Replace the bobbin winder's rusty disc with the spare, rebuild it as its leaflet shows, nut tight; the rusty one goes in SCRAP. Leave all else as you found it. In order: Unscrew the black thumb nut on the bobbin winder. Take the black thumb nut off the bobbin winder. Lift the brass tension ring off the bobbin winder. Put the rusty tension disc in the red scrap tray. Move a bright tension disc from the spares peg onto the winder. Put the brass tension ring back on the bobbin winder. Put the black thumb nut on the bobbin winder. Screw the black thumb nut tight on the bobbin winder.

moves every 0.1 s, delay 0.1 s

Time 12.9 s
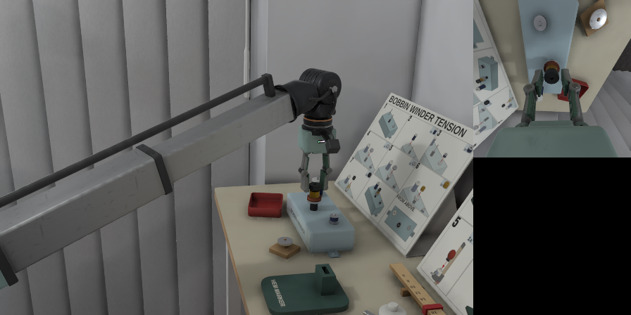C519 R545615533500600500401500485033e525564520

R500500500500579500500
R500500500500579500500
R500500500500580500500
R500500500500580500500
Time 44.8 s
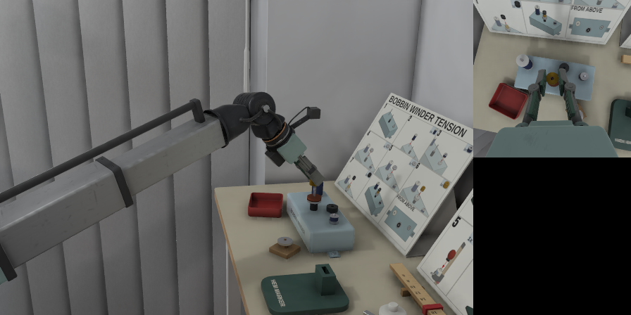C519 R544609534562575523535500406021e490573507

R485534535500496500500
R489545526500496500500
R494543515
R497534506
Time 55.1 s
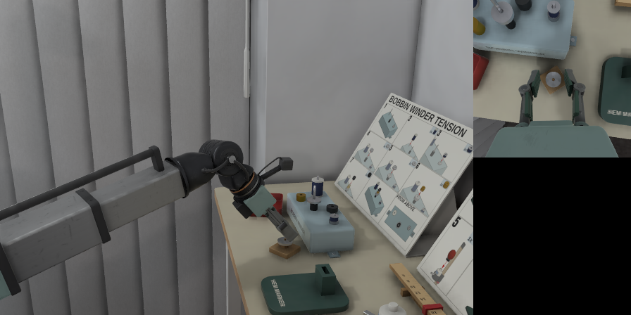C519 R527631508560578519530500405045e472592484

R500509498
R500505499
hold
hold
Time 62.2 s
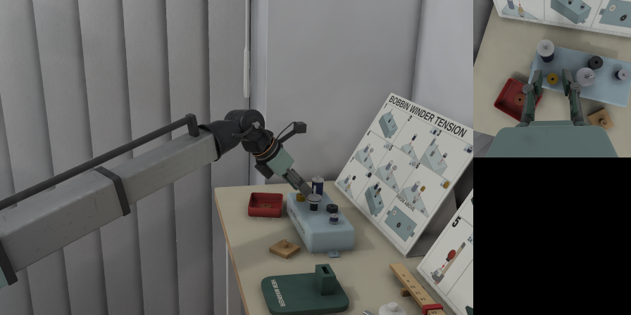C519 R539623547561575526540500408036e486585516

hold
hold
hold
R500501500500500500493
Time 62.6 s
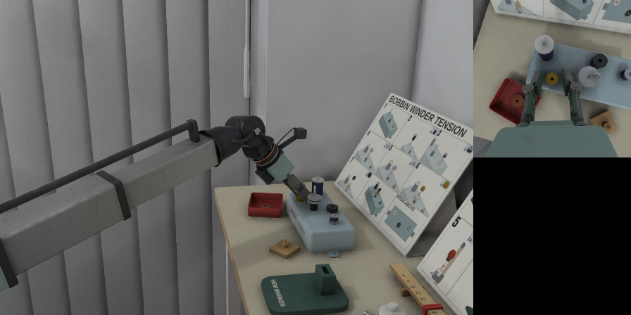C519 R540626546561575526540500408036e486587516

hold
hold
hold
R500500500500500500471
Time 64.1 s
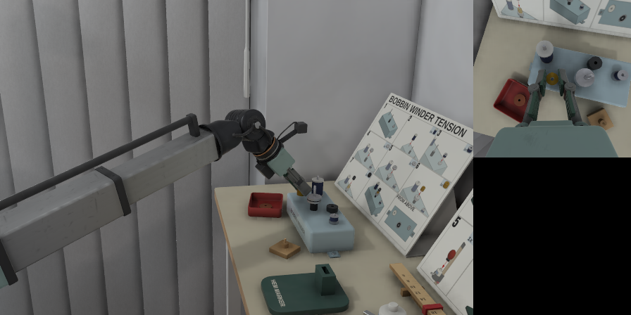C519 R540620546561575526539500408021e486583516

R516468463500504500500
R515482465
R511494476500502500500
hold
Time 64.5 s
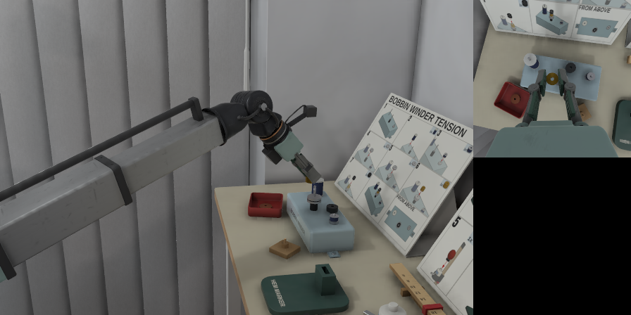C519 R544610536562575524536500407021e490573508

hold
hold
hold
hold
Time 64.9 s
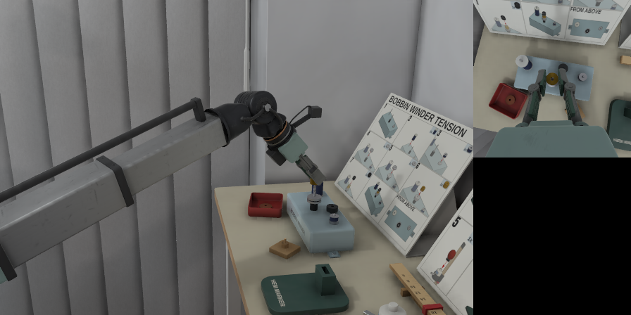C519 R545609533562575523535500406021e491573505

R500502500
R500504500
R500506500
R500509500
R500515500
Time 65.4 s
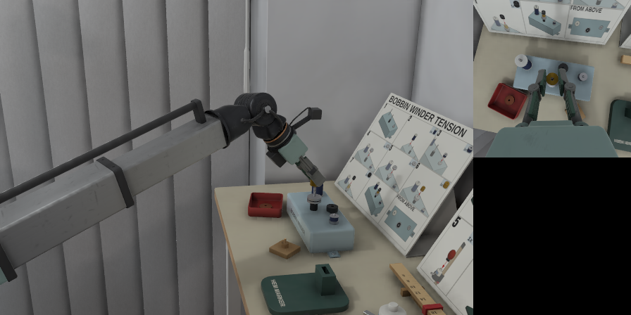C519 R545610533562575523535500406021e491574505

R500521500
R500520500
R500515500
hold
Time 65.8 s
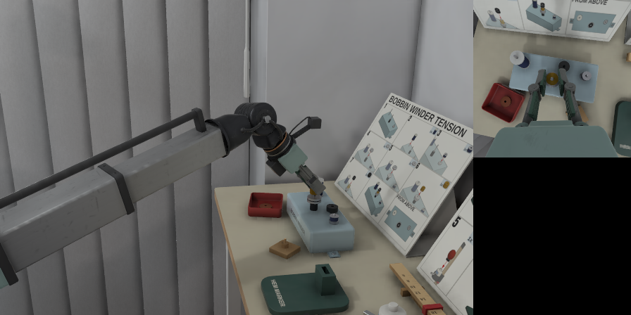C519 R545616533562575523535500406021e491578505

hold
hold
hold
R500500500500500500515
hold
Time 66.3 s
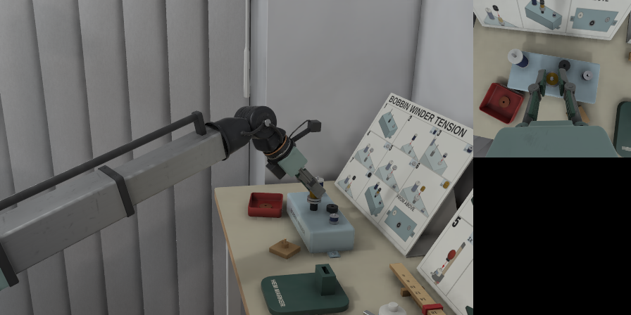C519 R545617533562575523535500406021e491580505

hold
hold
R500499500
R500495500
R500490500
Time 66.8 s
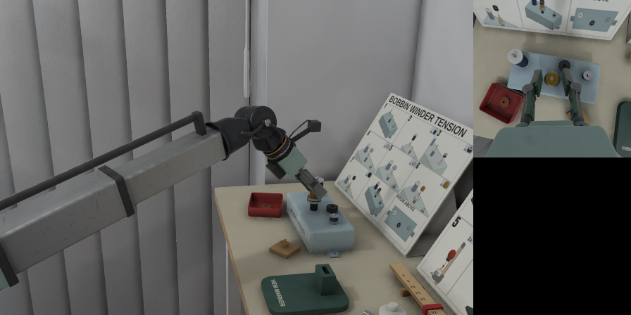C519 R545617533562575523535500406036e491580505

R500484500
R500481500500501501500
R502484499499502505500
R506491498497504511503
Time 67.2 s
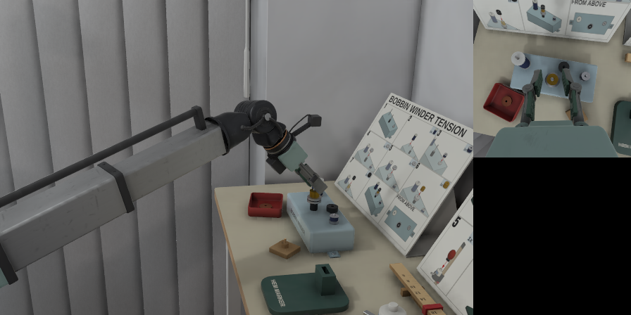C519 R545613533562575523535500406036e491577505

R511499497496506516500
R514505496495508521500
R517510495495509523500
R518514493495509524500
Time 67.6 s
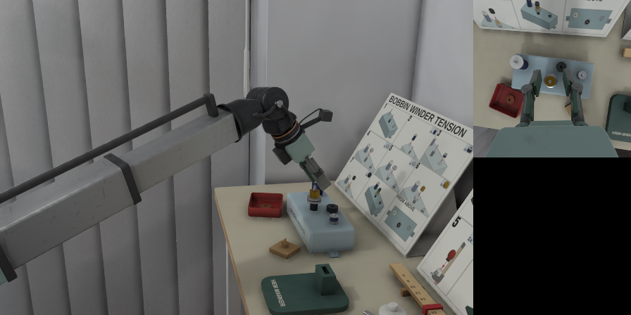C519 R548612532552584517529502404039e499571508

R518517493495509524500
R517519493495509524500
R513519496495509525500
R509518497494509524500
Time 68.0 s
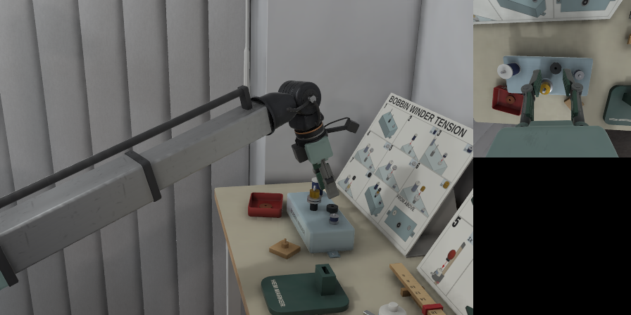C519 R553616530531595509519503402039e516569512

R505515497495509523500
R502512498495508520500
R501507499497505514500
R500504500498503508500
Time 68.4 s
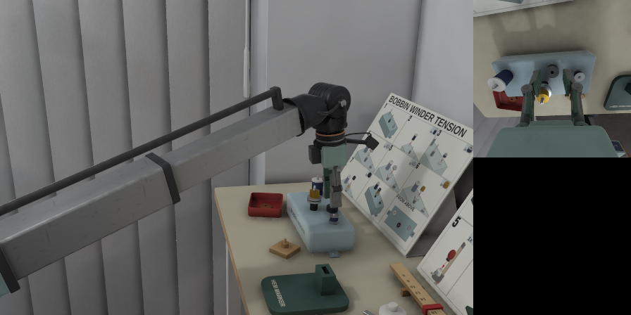C519 R556622529507600502509501400039e531570515

R500501500
hold
hold
hold
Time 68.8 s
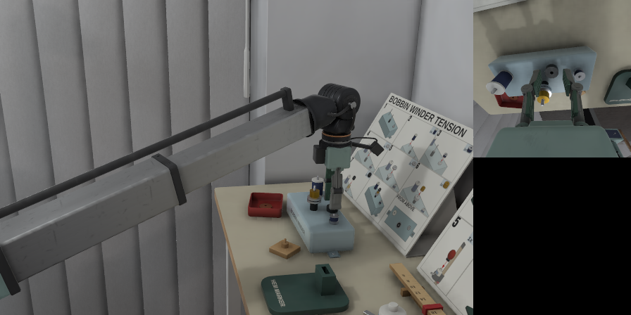C519 R556622529500600500507500400039e535571516

R501509501
R501516501
R501517501
R500512501
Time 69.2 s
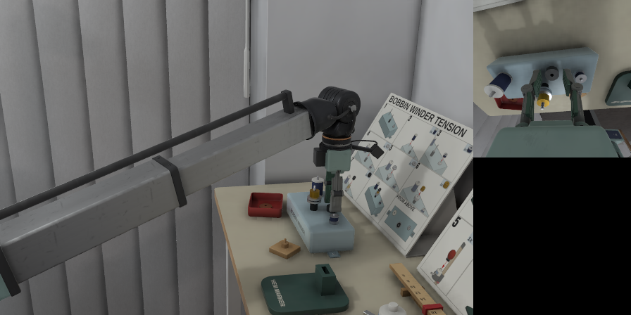C519 R556625529500600500507500400039e535573516

R500506500
hold
R500501500
R500500500500500500493
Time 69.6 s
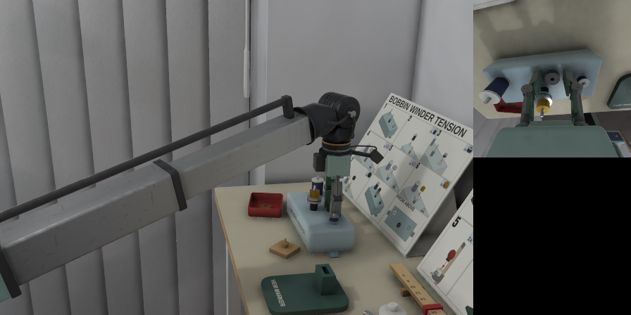C519 R556627529500600500507500400039e535575516

hold
hold
hold
R500500500500500500468
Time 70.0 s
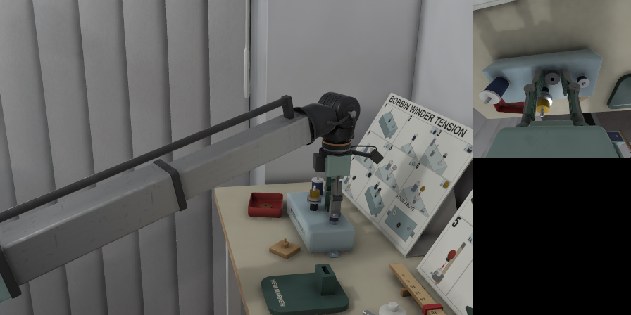C519 R556627529500600500507500400032e535575516

hold
hold
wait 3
R500495500
R500489500
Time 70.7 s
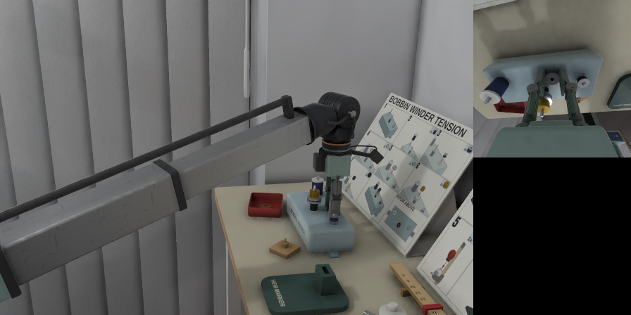C519 R556627529500600500507500400025e535575516

R498478501500499500500
R495469502
R486461505500498500500
R477457508500498500500
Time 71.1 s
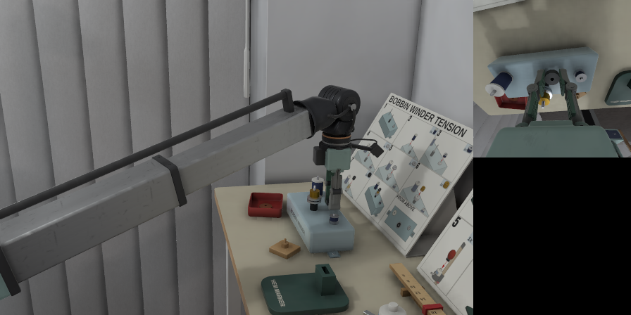C519 R555622529500600500507500400025e535571517

R472466510500497500500
R473481510
R482493507
hold
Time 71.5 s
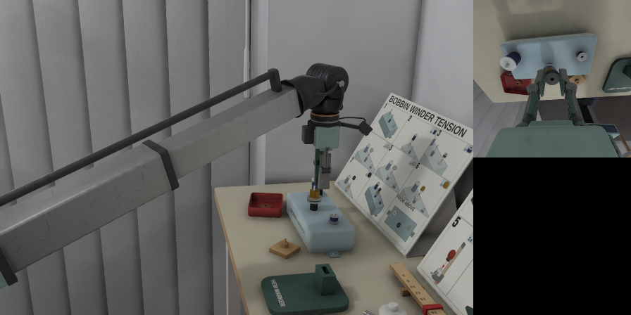C519 R548611532501600500510500400025e528561519

R496500501
hold
hold
hold
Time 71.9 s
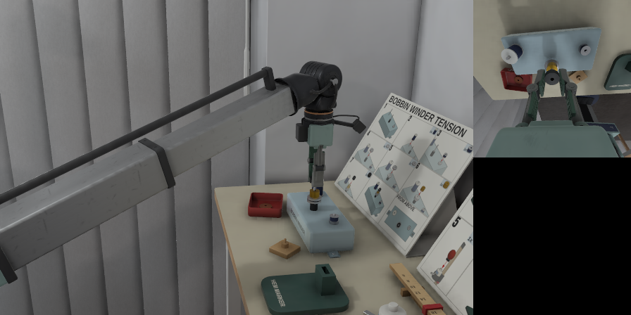C519 R546611533500600500510500401025e526561520

R500502501
R501504501
R501506501
R501507500
R500508500
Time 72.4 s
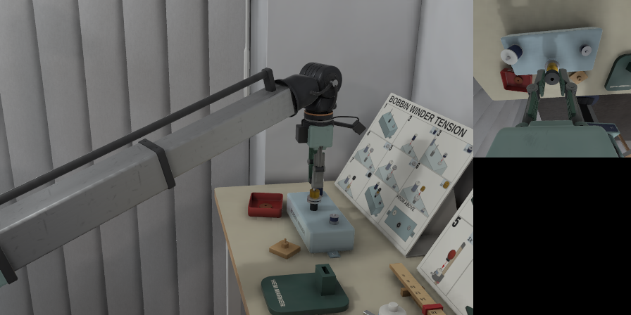C519 R546612533500600500510500401025e526562520

R500508500
hold
R500503500
hold
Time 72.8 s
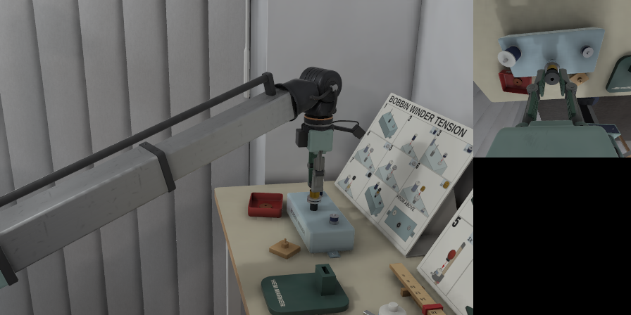C519 R546614533500600500510500401025e526564520

hold
R500501500500522500500
R500501500500545500500
R500501500501565500500
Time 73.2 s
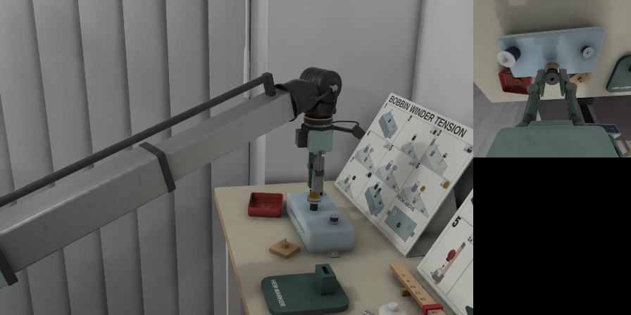C519 R546614533500600500507500400025e526564520

R500501500501574500500
R500501500500577500500
R501501501500579500500
R501501501500579500500
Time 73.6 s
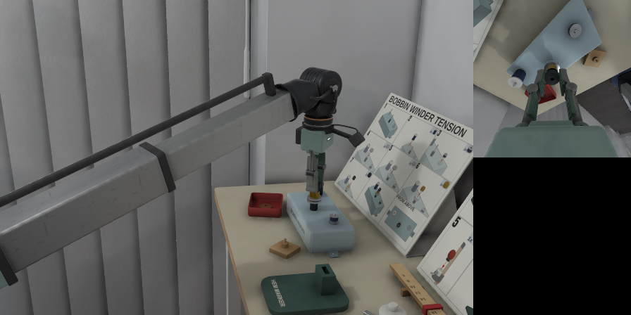C519 R546614533500600500440500420025e526564520

R501501501500579500500
R501501501500579499500
R501501501500580499500
R501501501500580499500
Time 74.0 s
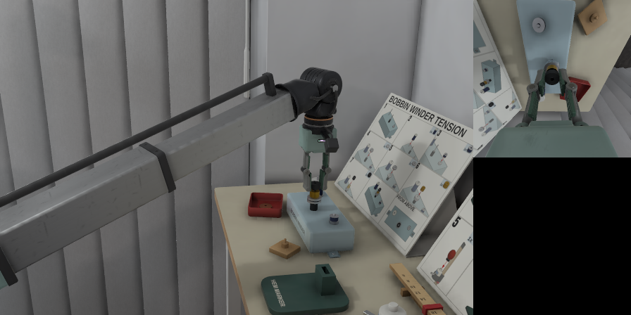C519 R546614533500600500401500490025e526564520

R501501501500580500500
R501501501500580499500
R501501501500580499500
R501501501500580499500
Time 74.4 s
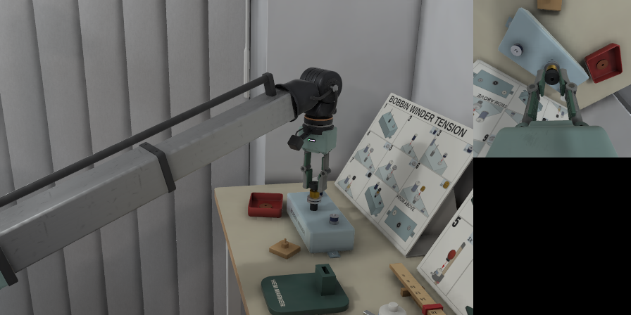C519 R546614533500600500426500567025e526564520

R501501501500579499500
R501501501500579500500
R501501501500579500500
R501501500500580500500
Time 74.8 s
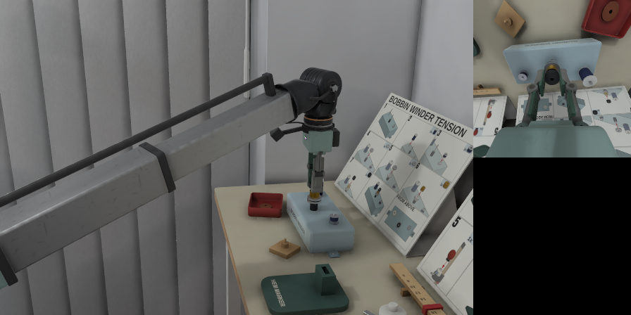C519 R546614533500600500501500600025e526564520

R501501500500580500500
R501501500500580500500
R501501500500580500500
R501501500500580500500
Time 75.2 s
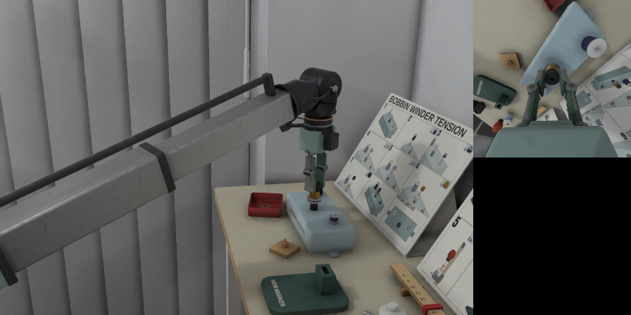C519 R546614533500600500575500566025e526564519

R501501500500578500500
R501501500500570500500
R501501500500558500500
R501501500500542500500
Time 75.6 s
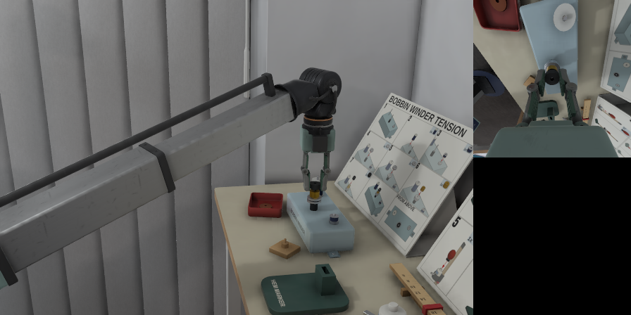C519 R546614533500600500600500491025e526564519

R501501500500527500510
R501501500500515500509
hold
hold
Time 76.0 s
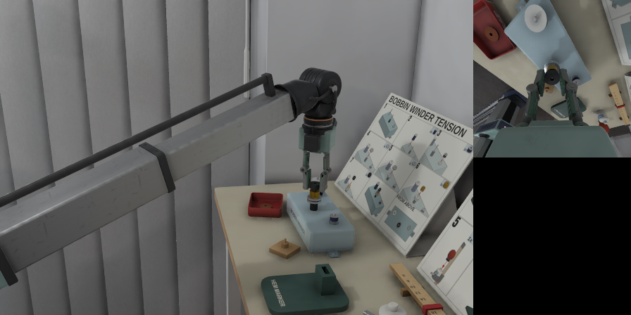C519 R546615533500600500589500455032e526564520

R499500500500497500500
R499500500500480500500
R499500500500461500500
R500500500500442500500
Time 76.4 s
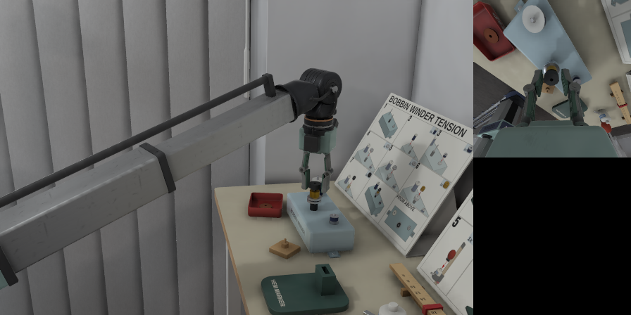C519 R546615533500600500590500457034e526564519

R500500500500430500500
R500500500499424500500
R500500500499422500500
R500500500499421500500
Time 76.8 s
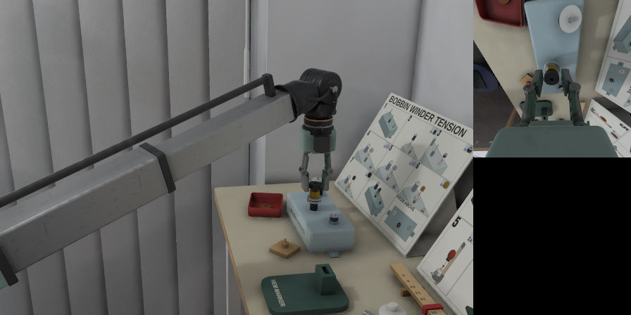C519 R546615533500600500598500520034e526564519

R500500500500421500500
R500500500500421500500
R500499500500420500500
R500499500500420500500
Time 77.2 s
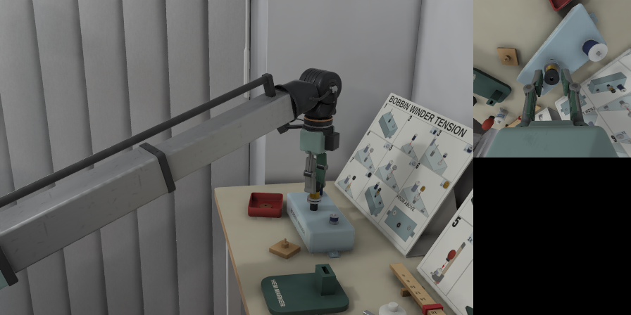C519 R546615533500600500551500586034e526564520

R500499500500420500500
R500500500500421500500
R500500500499421500500
R500500500499421500500
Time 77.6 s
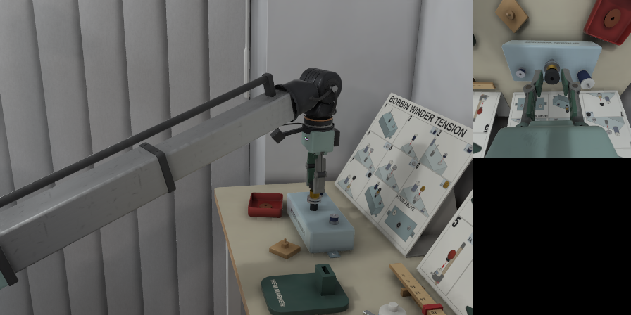C519 R546615533500600500470500595034e526564519

R500500500499420500500
R500500500500420500500
R500500500500420500500
R500500500500421500500
